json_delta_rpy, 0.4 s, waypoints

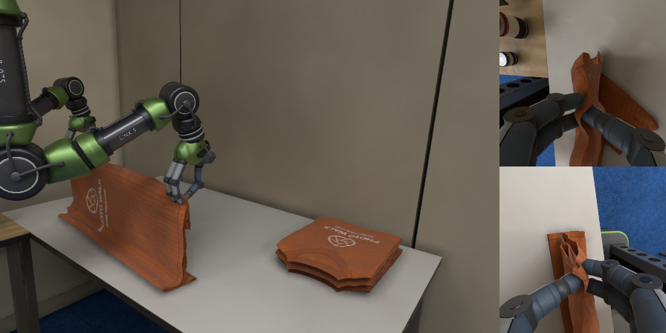R 394 -295 226, -28 -2 -96, -96 -9 28, 0, tips 0 -7 142, 12 8 144, -12 9 144. L 337 329 225, -28 -2 -96, 96 9 -28, 0, tips 0 6 142, 12 -7 144, -12 -7 144. Base. Camera -35 -1009 510, 65 72 -24, 75 -66 4

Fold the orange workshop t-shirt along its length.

{"right": {"position": {"x": 22.6, "y": 2.2, "z": -20.5}, "rotation": {"roll": 0.0, "pitch": 0.0, "yaw": 0.2}, "thumb": {"thumb_x": 0.0, "thumb_y": 22.5, "thumb_z": -13.8}, "index": {"index_x": 0.0, "index_y": -17.9, "index_z": -9.0}, "middle": {"middle_x": 0.0, "middle_y": -18.9, "middle_z": -9.5}}, "left": {"position": {"x": 22.5, "y": 2.8, "z": -20.6}, "thumb": {"thumb_x": 0.0, "thumb_y": -21.9, "thumb_z": -14.4}, "index": {"index_x": 0.0, "index_y": 18.2, "index_z": -9.1}, "middle": {"middle_x": 0.0, "middle_y": 18.2, "middle_z": -9.1}}}
